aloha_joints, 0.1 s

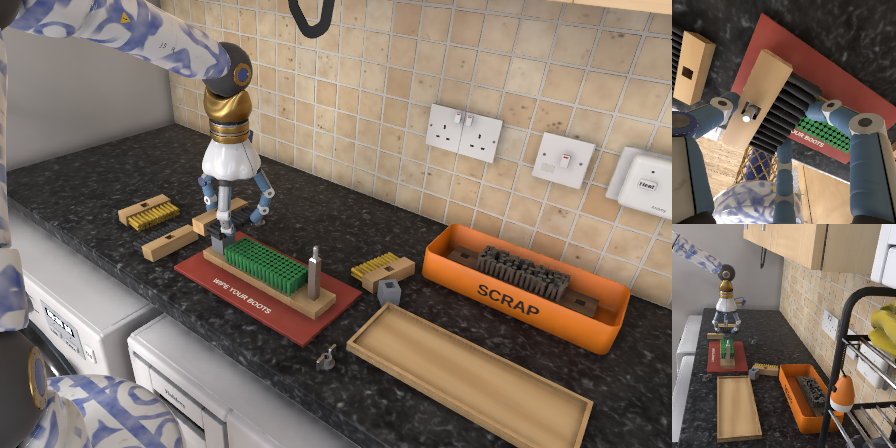R joints -59 38 -52 96 34 62 87, 506 189 105, 2 1 -100, 0 -100 -1, 65, tips 0 -56 146, 30 17 145, -26 16 145. Torso joints 572. Base. Camera 25 -342 526, 71 48 -51, 59 -81 6
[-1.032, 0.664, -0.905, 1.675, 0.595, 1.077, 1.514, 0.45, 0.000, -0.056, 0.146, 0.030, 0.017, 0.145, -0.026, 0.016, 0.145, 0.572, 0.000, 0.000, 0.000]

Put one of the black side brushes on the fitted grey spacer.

[-1.022, 0.684, -0.883, 1.699, 0.615, 1.035, 1.496, 0.35, 0.000, -0.042, 0.145, 0.030, 0.009, 0.144, -0.025, 0.006, 0.143, 0.572, 0.000, 0.000, 0.000]
